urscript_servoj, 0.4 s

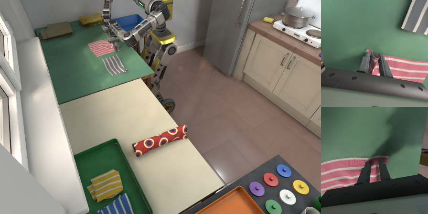R joints 78 64 -104 125 71 -73 -27, 330 -240 14, 1 0 -100, -100 -3 -1, 22. L joints 66 9 -89 98 66 -91 1, 345 -39 14, 0 0 -100, 100 3 0, 24. Torso joints 375. Base. Camera 765 1511 919, -33 -61 -72, -88 48 0
servoj([1.3656, 1.1091, -1.8207, 2.1781, 1.2319, -1.2707, -0.4681]) # right
rq_move(204) # right
servoj([1.1516, 0.1548, -1.5539, 1.7138, 1.1524, -1.5805, 0.0115]) # left
rq_move(200) # left
set_torso([0.375])
set_base([0.000, 0.000, 0.0000])

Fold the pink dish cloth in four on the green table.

servoj([1.3610, 1.1238, -1.8220, 2.1971, 1.2315, -1.2703, -0.4653]) # right
rq_move(171) # right
servoj([1.1417, 0.1555, -1.5611, 1.7472, 1.1419, -1.5873, 0.0437]) # left
rq_move(172) # left
set_base([0.000, 0.000, -0.0001])
